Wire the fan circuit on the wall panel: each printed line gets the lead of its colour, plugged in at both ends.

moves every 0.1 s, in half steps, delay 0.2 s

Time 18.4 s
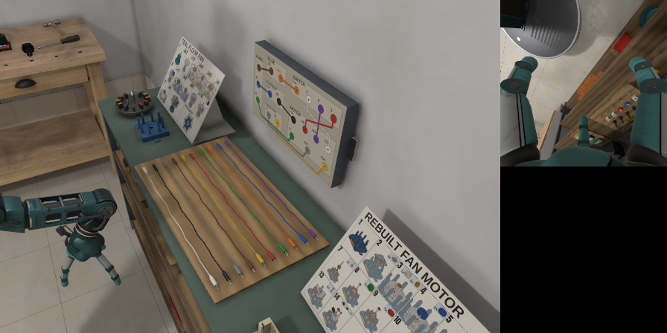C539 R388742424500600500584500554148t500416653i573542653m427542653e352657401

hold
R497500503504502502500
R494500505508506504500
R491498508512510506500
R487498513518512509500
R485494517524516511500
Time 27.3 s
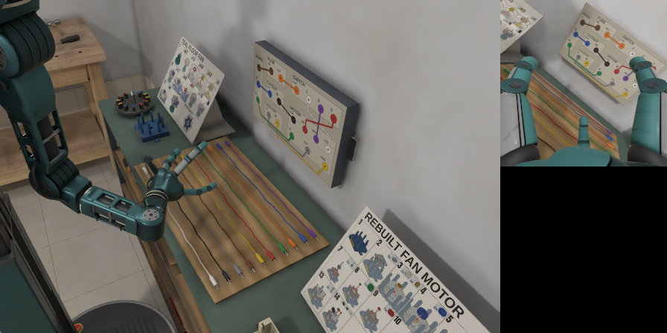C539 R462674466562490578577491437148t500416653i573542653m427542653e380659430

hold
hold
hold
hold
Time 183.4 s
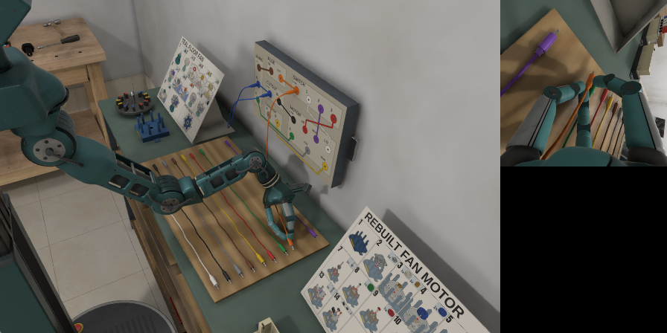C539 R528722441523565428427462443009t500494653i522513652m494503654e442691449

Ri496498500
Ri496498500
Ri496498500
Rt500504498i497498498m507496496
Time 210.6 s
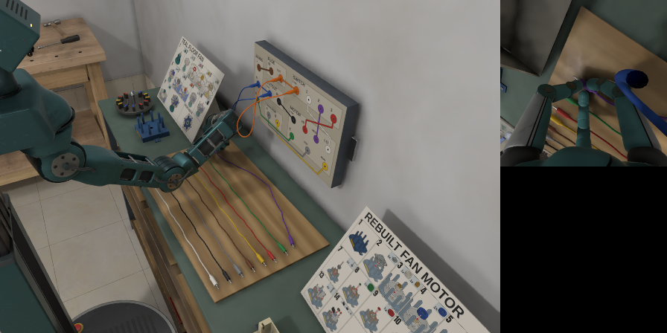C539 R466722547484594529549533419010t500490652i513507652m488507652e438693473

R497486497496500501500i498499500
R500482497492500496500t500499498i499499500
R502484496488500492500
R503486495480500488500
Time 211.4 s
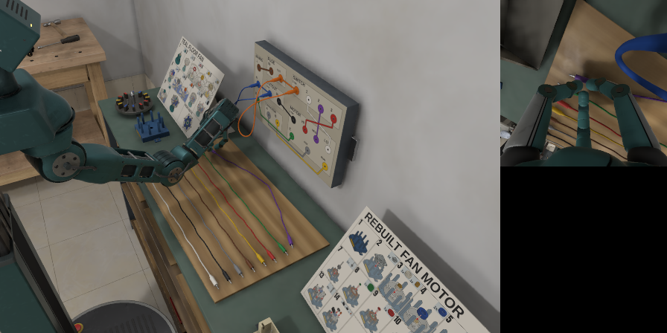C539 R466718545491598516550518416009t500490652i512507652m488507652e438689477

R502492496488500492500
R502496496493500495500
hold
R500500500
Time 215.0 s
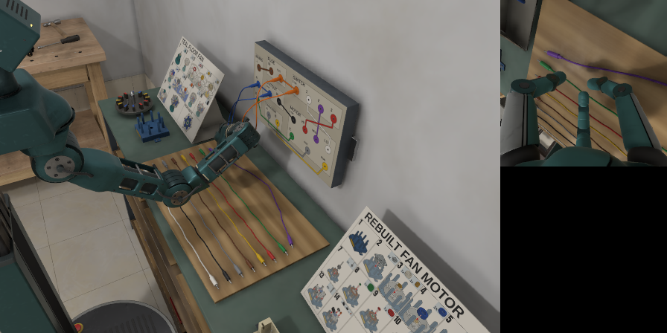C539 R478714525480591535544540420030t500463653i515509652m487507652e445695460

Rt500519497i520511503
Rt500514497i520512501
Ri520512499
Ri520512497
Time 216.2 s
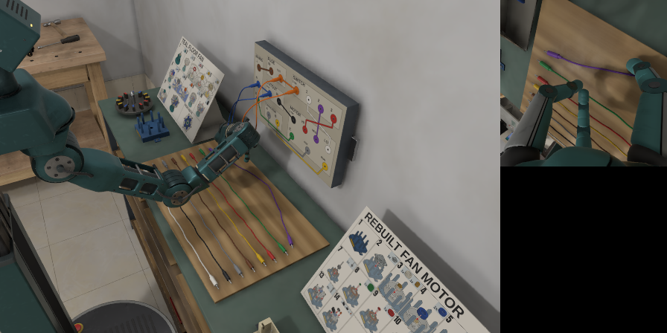C539 R478714525480591535544540420050t500490653i569540653m491505652e445695460

R503518500
R499514498
R485508491
R472502484
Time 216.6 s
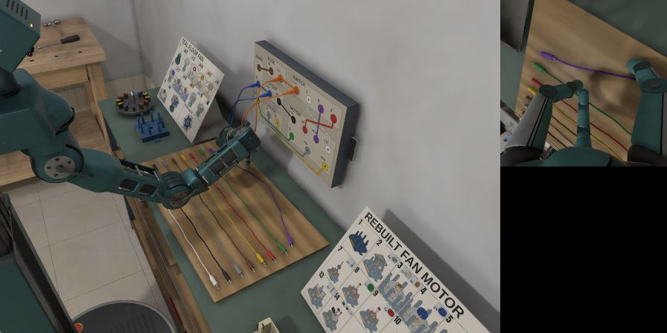C539 R479718525481591536544541420051t500490653i569540653m491505652e444696459

R462500479
R461500477i501500500
R464500478
R464500478
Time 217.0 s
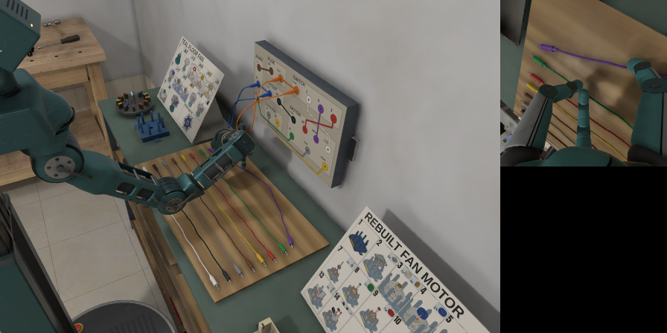C539 R474719522481591536544541420051t500490653i569540652m491505652e440701457

R464500478
R465500479
R477500488
R492498496
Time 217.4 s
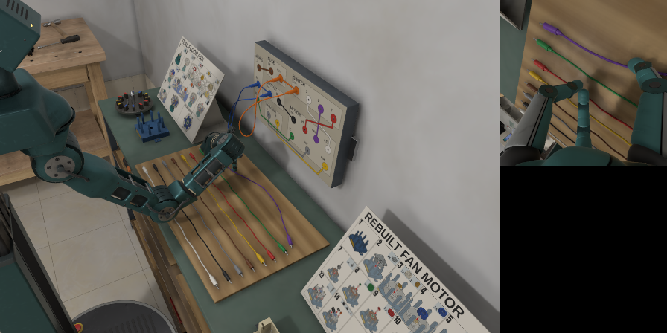C539 R466719517481591536544541420052t500490653i571541652m491505652e435706454

R501482502
R505466503
R504472502
hold
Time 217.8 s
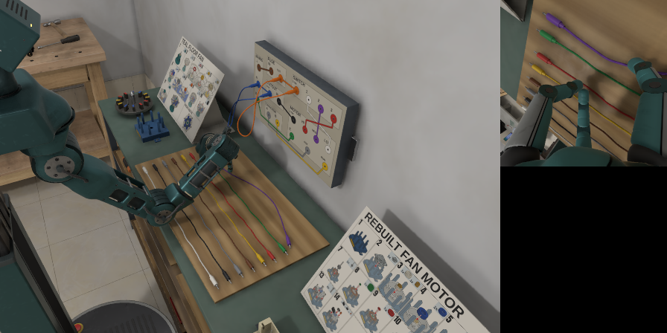C539 R463718516481591536544541420052t500490653i570541652m491505652e434707453

hold
hold
hold
hold
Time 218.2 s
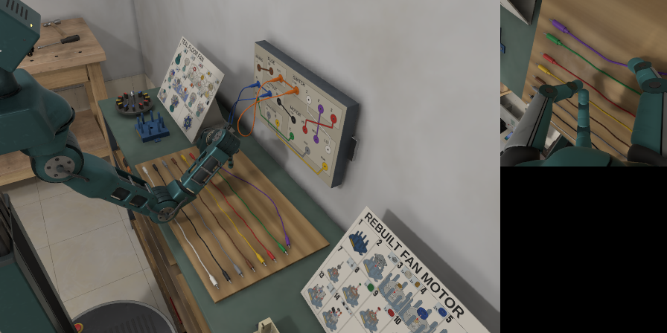C539 R464714516481591536544541420052t500490653i570541652m491505652e435706454

hold
hold
hold
hold
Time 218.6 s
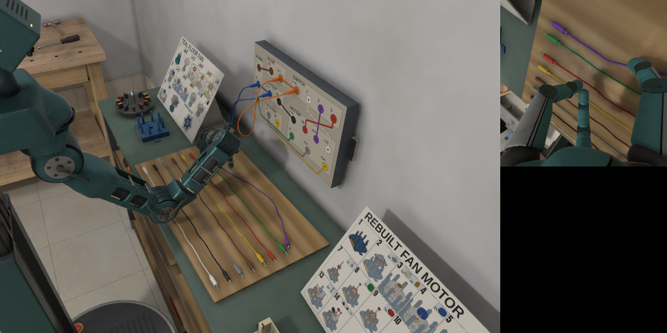C539 R464714516481591536544541420052t500490653i570541652m491505652e435706454

hold
Rt500498500m498501500
Rt500488498i490494502m495503500
Ri480488504
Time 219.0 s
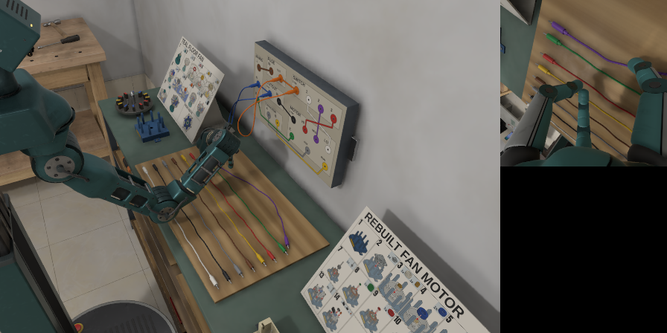C539 R464714516481591536544541420052t500490653i570541652m491505652e435706454

Rt500486499i480488504
Rt500481501i480488502
Rt500482502i480488500
Ri481489499
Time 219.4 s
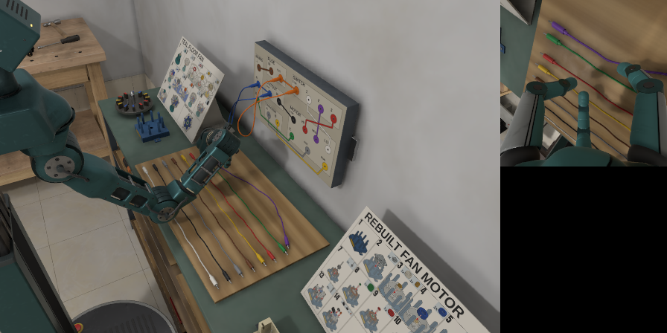C539 R464714516481591536544541420051t500477651i554531656m487508652e435706454

Ri483490498
Ri485491498
Ri486492498
Ri487492498
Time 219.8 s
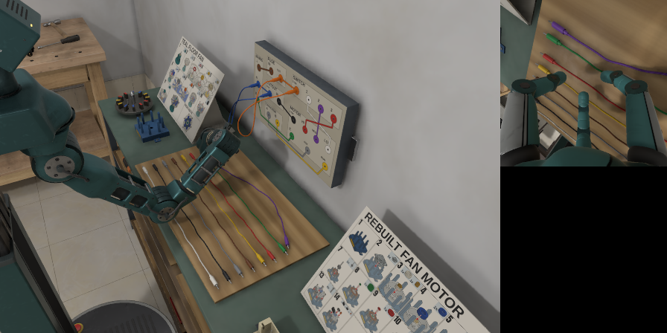C539 R464714516481591536544541420046t500460653i532518655m486508652e435706454

Ri490494498
hold
R500500503
R493498513496500498500
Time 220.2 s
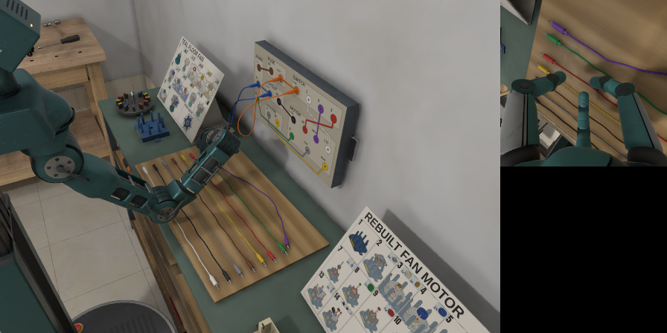C539 R464714516481591536544541420034t500460653i516509653m486508652e435706454

R485498530491500495500
R478496549484500490500
R475498564480500488500
R482498579476500486500
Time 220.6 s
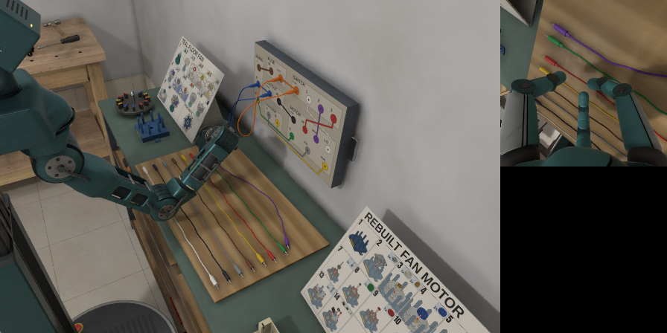C539 R463714519482593533545537419032t500460653i514508652m486508652e435705457

R495498586472500484500
R515498578475500485500
R531502560479500486500
R537502539484500490500
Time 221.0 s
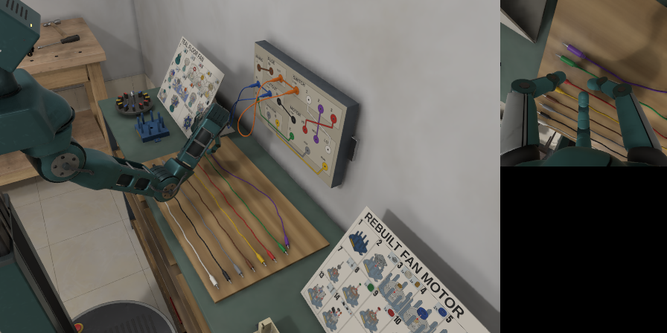C539 R460714534491598516548518414032t500460653i514508652m486508652e434697472

R532502520488500492500
R519500508
hold
hold
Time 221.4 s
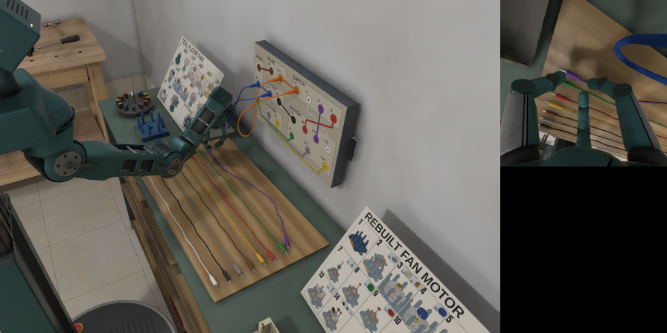C539 R467715543498600502548503413032t500460653i514508652m486508652e437685482

R500500500
hold
hold
R491512502
R481522502500498500500
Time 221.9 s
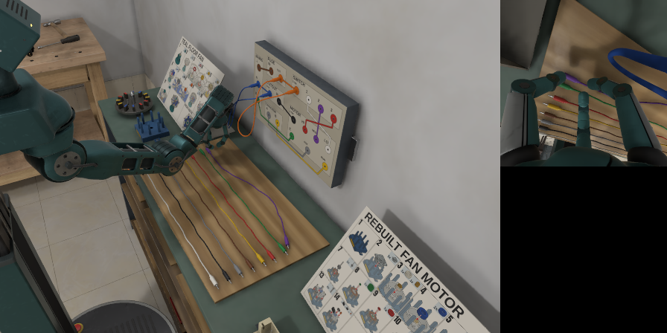C539 R468714543499600502548502413032t500460653i514508652m486508652e437684482

R477526503
R480524504502498499500
R488522502502498499500
R494522499
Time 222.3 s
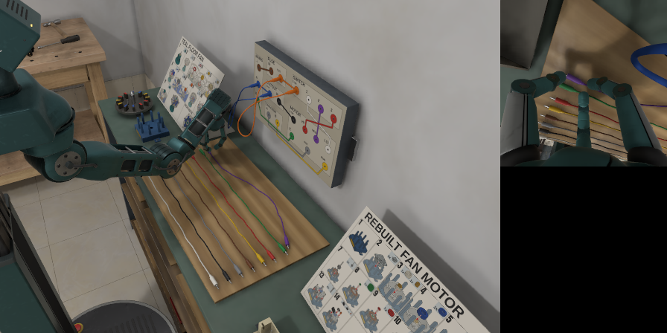C539 R465718544499600501549502413032t500460653i514508652m486508652e435687482

R500518500
R500514500
hold
Rt500500499
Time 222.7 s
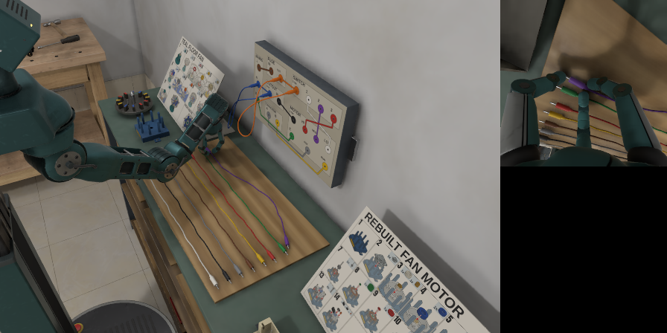C539 R463723544499600502550502413032t500460653i514508652m486508652e433690481

hold
hold
R500502500t500501499
Rt500501500i501500501
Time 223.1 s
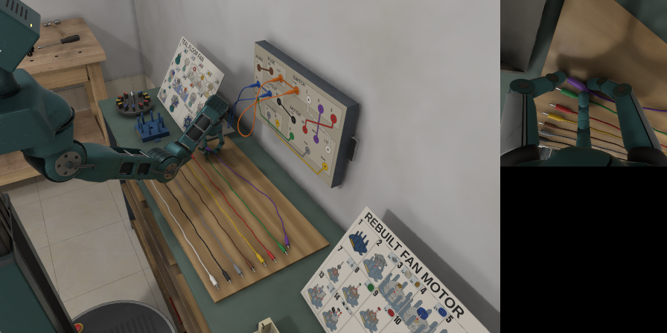C539 R463723544499600502550502413032t500459652i513508652m486508652e433690481

Ri495497500m506496500
Rt500501501i492495500m508495500
Rt500501501i492495500m507496500
Rt500501502i492495500m502499500
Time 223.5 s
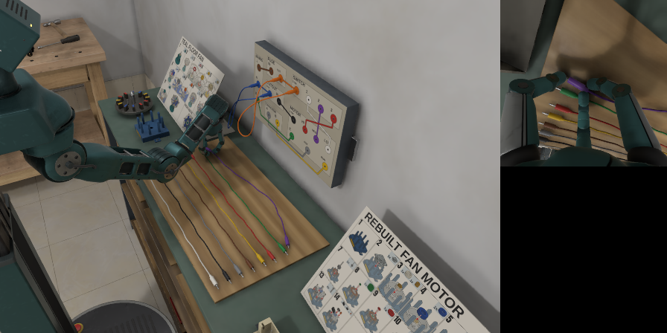C539 R463723544499600502550502413029t500460652i512507653m488507653e433690481

Ri491495498
Rt500500501i493496496m500500498
Rt500499499i498499497
Rt500498497i507504500
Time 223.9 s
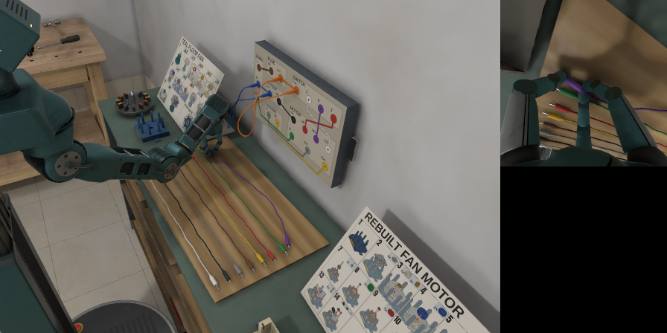C539 R463723544499600502550502413020t500460654i505503654m491505653e433690481

Rt500498497i506504500m501500500
Rt500498497
Rt500500499i503502501m500500501
Rt500501501i501500501m500500502
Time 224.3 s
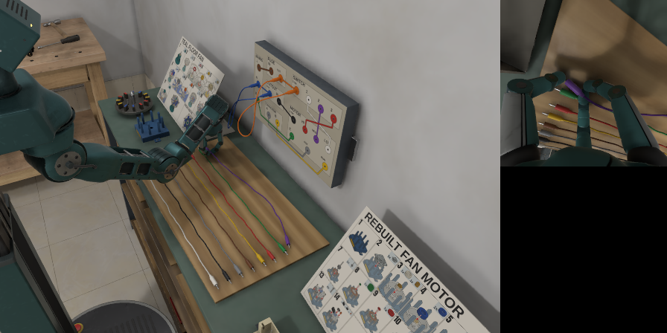C539 R463723544499600502550502413024t500459651i508505652m491505652e433690481

Rt500501502i500500501
R500502500501500502500t500501502m499501502
R502500499513500507500t500502502m498501501
R502498496524500511500t500503503m497502501
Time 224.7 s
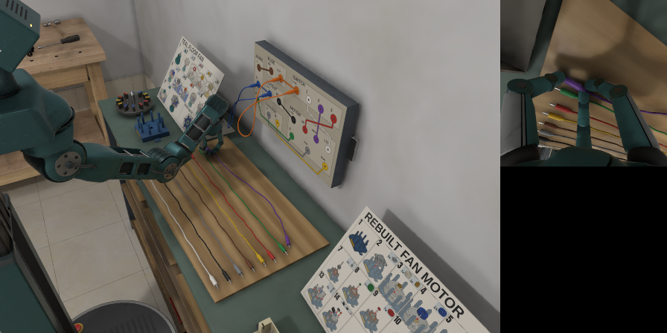C539 R463723544499600502550502413025t500459652i510506653m492505653e433690481

R502498496520500509500t500501501m497502500
Rm497502499
Rt500499499m499501499
Rt500499499m501499499
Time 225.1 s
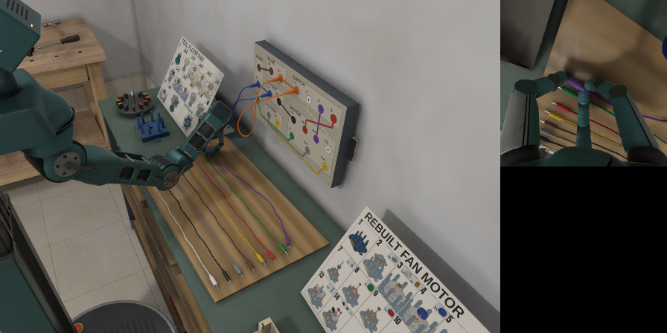C539 R463723544494599515550516415025t500461654i510506653m490506653e434693476

Rm502499500
R500500500501500502500t500505499i497498500m502499500
R502498499513500507500t500506500i495497500m504498500
R500496497529500513500m505497500
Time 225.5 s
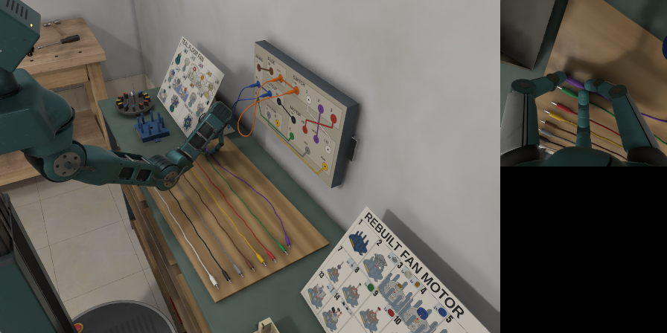C539 R463723544494599515550516415025t500460653i509505653m490506653e434694476

R502496496534498516500t500505500i498499499m503499500
R502496496534498516500t500506500m500500499
R502496499535498518500t500506499i500500499
R500498497535498518500t500506500
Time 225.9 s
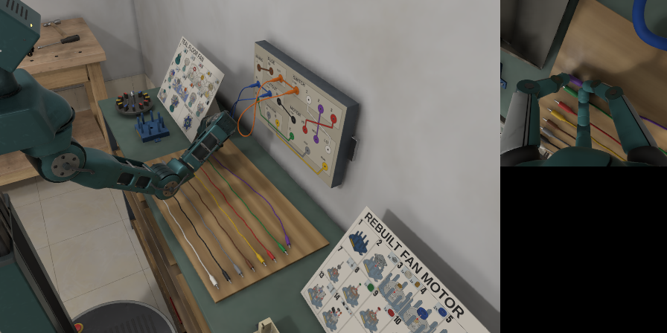C539 R463722544485593533548536420015t500467653i506503653m493504653e434698471

R500500497534498516500t500505500
R500498497535498515500t500505500
R502498499534498516500t500505500
R502500499535496518500t500505500
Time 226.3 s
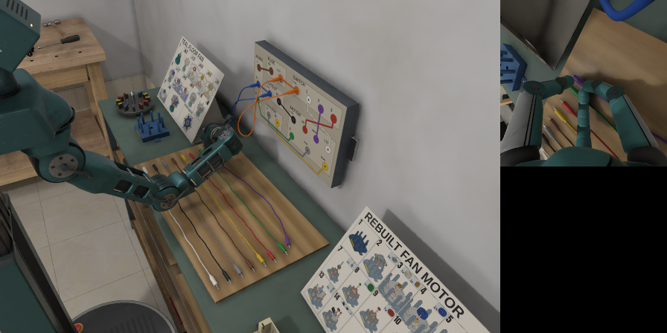C539 R463721544475580555544560433012t500474652i507504653m491505652e434702463

R502500499535496518500t500505500
R502502499533496515500t500505500
R500500500520498509500t500505500
Rt500505500
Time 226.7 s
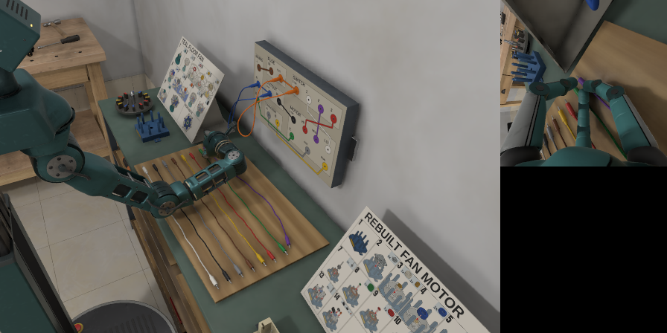C539 R463720545465559572537580452008t500481652i507504653m491505652e435705458

Rt500505500
Rt500505500
Rt500505500
Rt500505500
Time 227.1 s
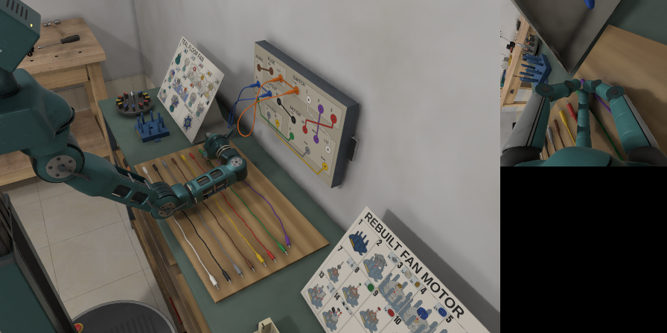C539 R463720545463554576535584458004t500487652i507504653m491505652e435705458

Rt500505500
Rt500505500
R496492498t500504498i495497498m505497498
R495484497i494496497
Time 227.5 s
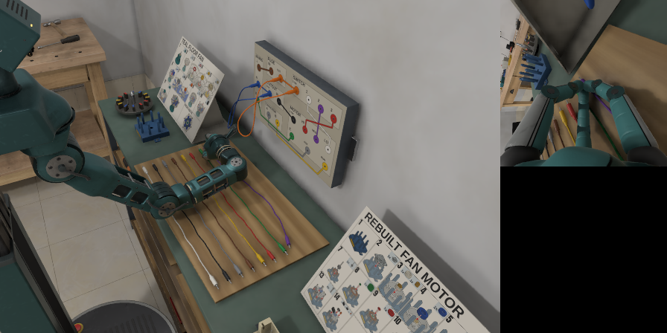C539 R463720545463554576535583457001t500492653i507504653m491505652e435705458

R491474495t500504497i493496497m506497498
R491470495t500504498
R493478495
hold
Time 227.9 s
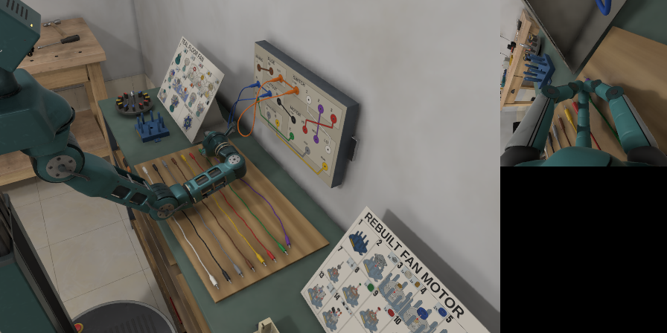C539 R461716544463554576535583457000t500492653i506504653m493504653e434706457

R500498500
hold
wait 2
R499500498495500497500t500503498i496497497m503498498
R497498500488500494500t500497499i502501499m498501499
